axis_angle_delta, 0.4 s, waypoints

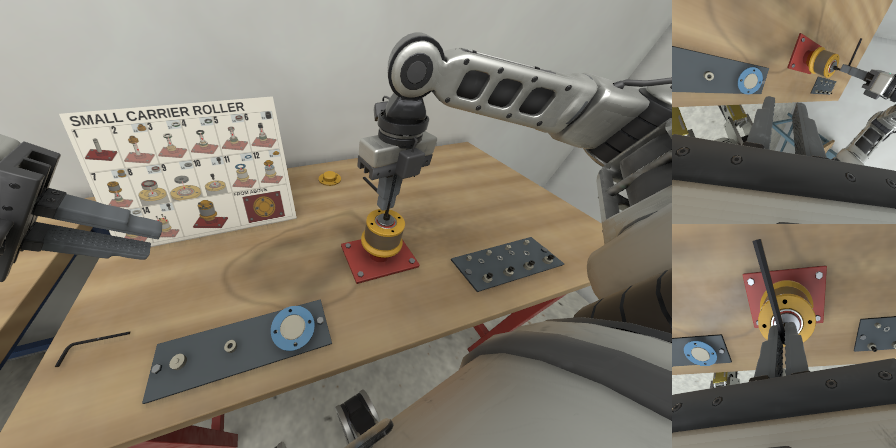R 364 -268 158, 0 1 -100, -4 -100 -1, 5. L 352 78 240, 0 -71 -71, 0 -71 71, 22. Base. Camera 112 -36 420, 64 -32 -70, -45 -89 0

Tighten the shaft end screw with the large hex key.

right position: 0.0 -0.3 -0.3; rotation: -0.02 -0.01 -1.00 21.2; gripper: 0.6
left position: 0.0 0.0 0.0; rotation: 0.45 -0.68 0.58 0.1
base: 0.0 0.0 0.0
